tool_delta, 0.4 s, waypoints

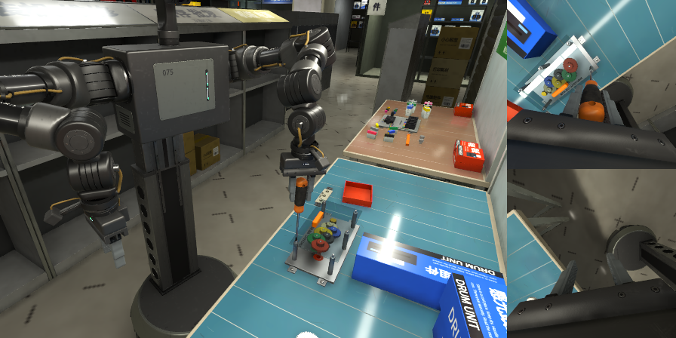R -305 480 522, 0 100 0, -70 0 71, 55. L 132 430 696, 0 100 -1, -99 0 -13, 33. Base. Camera 661, 1 45 89, 100 -2 0

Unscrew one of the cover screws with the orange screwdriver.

R500500500 L500500496500500523468 B500500500
